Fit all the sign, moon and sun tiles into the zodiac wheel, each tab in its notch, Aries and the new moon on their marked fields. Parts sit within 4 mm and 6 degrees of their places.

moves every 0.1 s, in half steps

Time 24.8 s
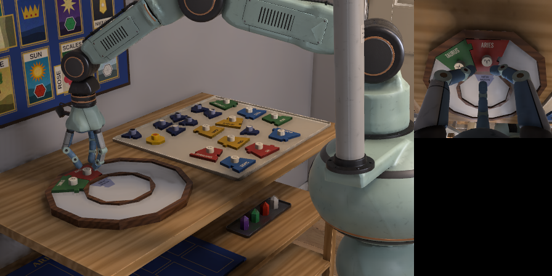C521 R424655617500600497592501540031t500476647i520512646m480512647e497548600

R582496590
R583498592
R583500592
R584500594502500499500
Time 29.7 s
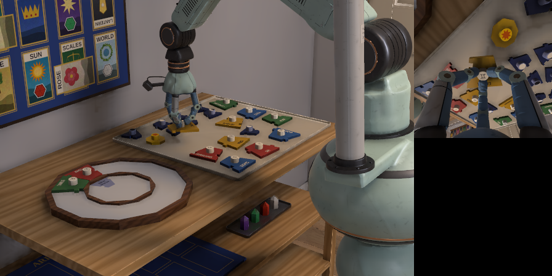C521 R476651672501600500518500598016t500483645i514508645m486508645e523529629

R438500419498412501500
R439500418498412501500
R441500421500414500500
R440500419500414500500
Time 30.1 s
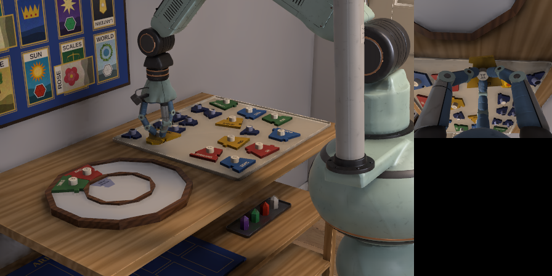C521 R463651654500600500453500588016t500483645i514508645m486508645e516528619

R439500420500414500500
R439500420498412501500
R438500419497412499500
R439500418500412500500
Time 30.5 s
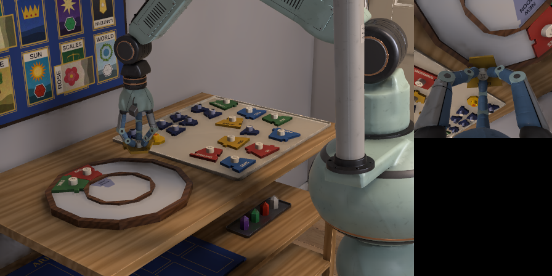C521 R450651636501600499409501541016t500483645i514508645m486508645e509531610

R440500419500412500500
R440500422498414501500
R439500420498414501500
R439500420500414500500
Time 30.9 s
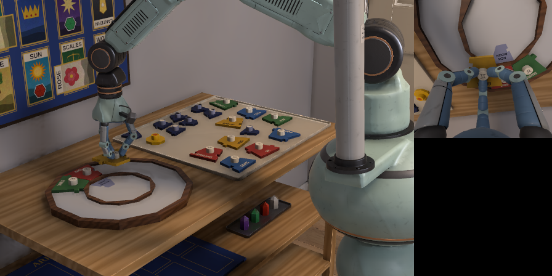C521 R436652618501600499403501475016t500483645i514508645m486508645e502535600

R439498420500414500500i488492493m512494494
R439500418498412501500
R441504421498414501500
R445510426501418502500
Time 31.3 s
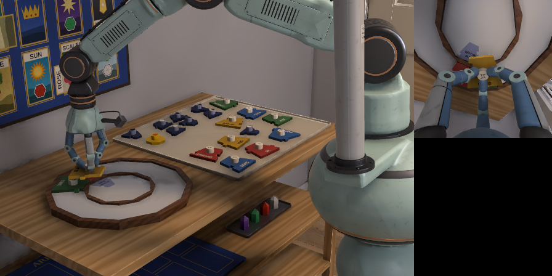C521 R423652600501600499439500421016t500483645i514508644m487508645e496544590

R451516436501430502500
R465522456498452501500
R482524476498474501500
R492520491
